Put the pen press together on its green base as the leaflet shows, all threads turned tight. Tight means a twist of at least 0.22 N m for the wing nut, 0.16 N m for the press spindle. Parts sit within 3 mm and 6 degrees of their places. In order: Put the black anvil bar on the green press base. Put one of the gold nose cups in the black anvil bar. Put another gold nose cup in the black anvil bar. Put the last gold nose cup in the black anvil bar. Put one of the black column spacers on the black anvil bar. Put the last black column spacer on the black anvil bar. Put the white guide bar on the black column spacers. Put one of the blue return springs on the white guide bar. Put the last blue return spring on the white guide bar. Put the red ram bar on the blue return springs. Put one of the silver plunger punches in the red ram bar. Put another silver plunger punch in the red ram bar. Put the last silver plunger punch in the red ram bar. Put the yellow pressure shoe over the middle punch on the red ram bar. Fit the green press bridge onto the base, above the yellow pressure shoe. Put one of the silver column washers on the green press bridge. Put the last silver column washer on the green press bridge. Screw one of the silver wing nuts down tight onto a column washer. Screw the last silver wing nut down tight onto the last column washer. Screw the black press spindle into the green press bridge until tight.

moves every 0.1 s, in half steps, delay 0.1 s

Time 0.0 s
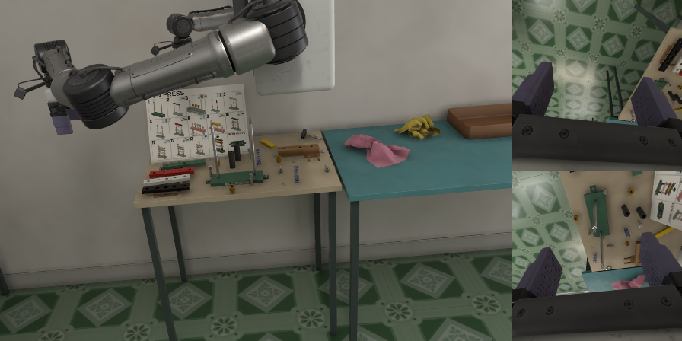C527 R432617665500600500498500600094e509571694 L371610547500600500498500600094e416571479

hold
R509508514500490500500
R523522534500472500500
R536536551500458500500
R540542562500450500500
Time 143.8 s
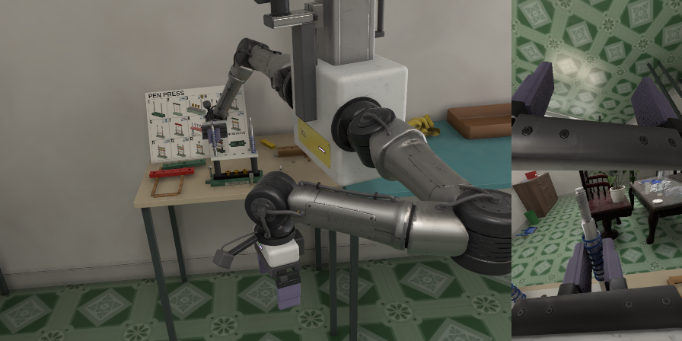C527 R449675659502499400400500498017e491609687 L498649420500600500471500596094e576607394

R500526500
R500522500
R500520500
hold
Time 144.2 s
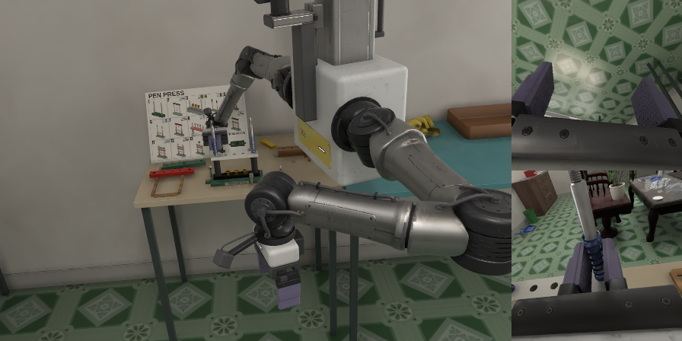C527 R449680659502499400400500498017e491614687 L498649420500600500471500596094e576607394

hold
R500500500
hold
R500500500500500500510
R500500500
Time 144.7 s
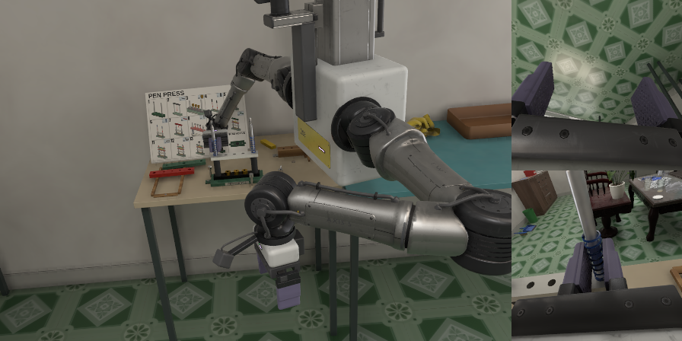C527 R449682659502499400400500498017e492615687 L498649420500600500471500596094e576607394

hold
hold
hold
hold
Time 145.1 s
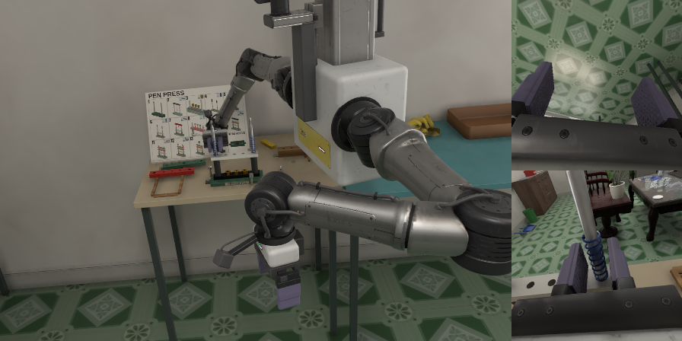C527 R449682659502499400400500498027e492615687 L498649420500600500471500596094e576607394

R500498504
R499490531
R497484557503498504500
R485490562511488513500
R472502549522476523500
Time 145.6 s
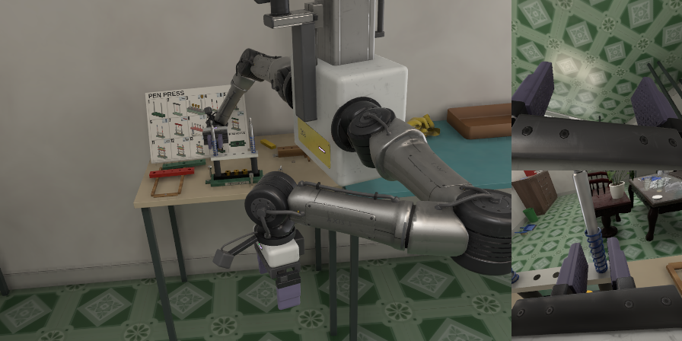C527 R448679667503501400400498497027e492617687 L498649420500600500471500596094e576607394

R464514526527470530500
R461520509531468532500
R461522505532468533500
R460522506532468533500
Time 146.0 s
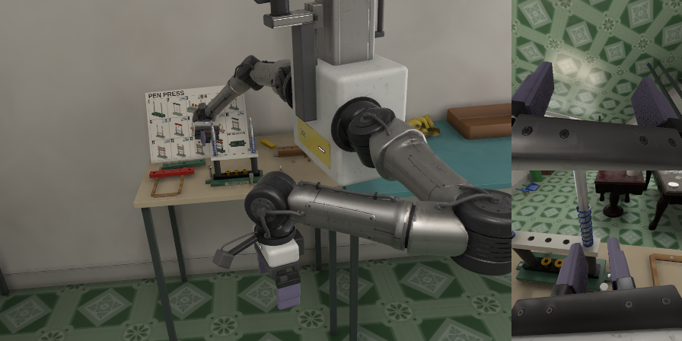C527 R441682672522524405406480473027e489624685 L498649420500600500471500596094e576607394

R460524506531468535500
R460524504530468534518
R459522505531468532500
R458522507532468533500
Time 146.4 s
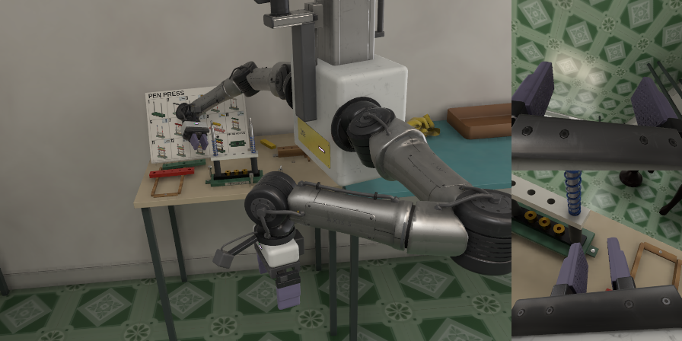C527 R433687674534551420422468447027e484628682 L498649420500600500471500596094e576607394

R457522509532468533500
R457522509531468532500
R458522507531468532500
R458522507531468532500
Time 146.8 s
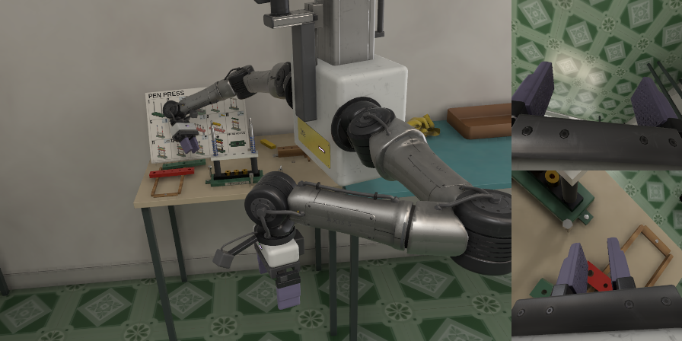C527 R424691675535572440442466426027e481629680 L498649420500600500471500596094e576607394

R455520508530468534500
R454520510531468535500
R454518510532470533500
R452518509531470532500
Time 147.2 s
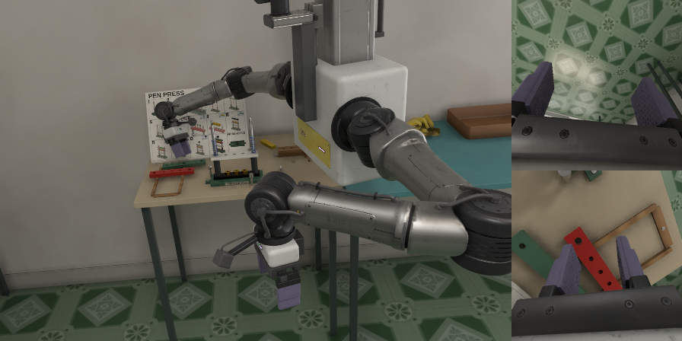C527 R414696677525592470473477407045e479628679 L498649420500600500471500596094e576607394

R453518507528470533500
R456516506529470531500
R464512508524476526500
R472508506517482518500
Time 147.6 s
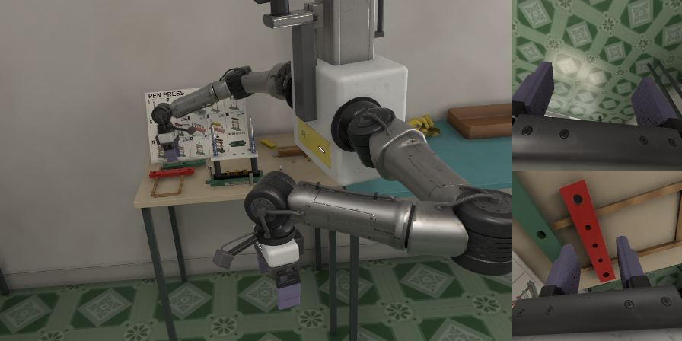C527 R404700679507600494498494400045e479628679 L498649420500600500471500596094e576607394

R485504503511490510500
hold
hold
hold
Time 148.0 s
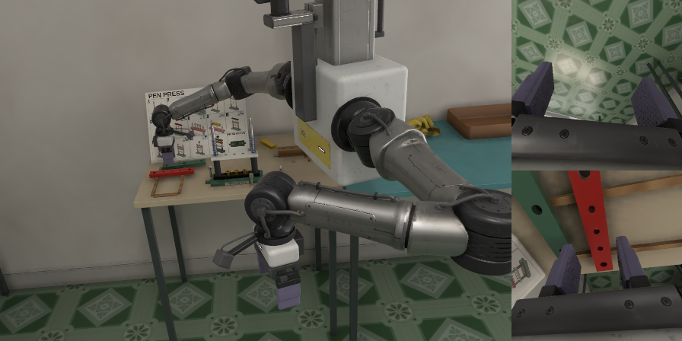C527 R401700679500600500505500400045e479628679 L498649420500600500471500596094e576607394

hold
R500530500
R499558502
R501566498
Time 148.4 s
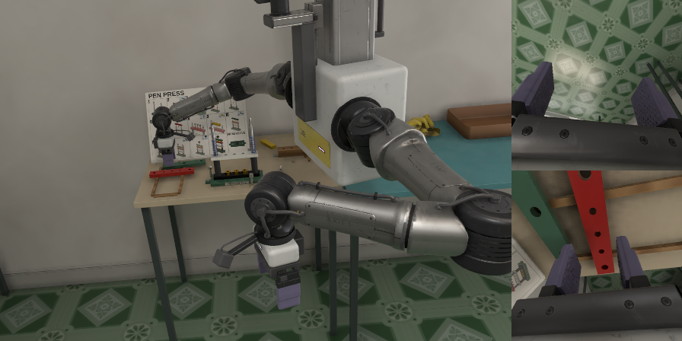C527 R401704680500600500504500400045e479630679 L498649420500600500471500596094e576607394

R501554498
R500542500
R499532502
R500518500
